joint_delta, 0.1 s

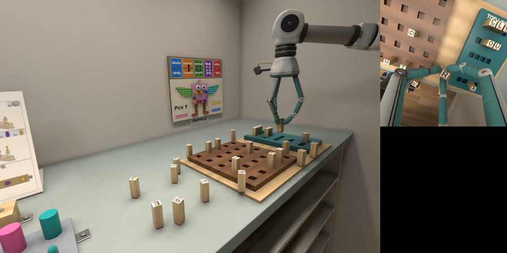R joints 102 61 -85 100 -85 100 -47, 514 -281 123, 1 0 -100, -8 -100 0, 14, tips 0 -12 199, 13 7 199, -12 6 199. Torso joints 286. Base. Camera 183 303 258, 81 -53 -23, -56 -83 -5

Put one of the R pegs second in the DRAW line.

R490597508516489509348487t500502499i495498499m506498498 B500500500
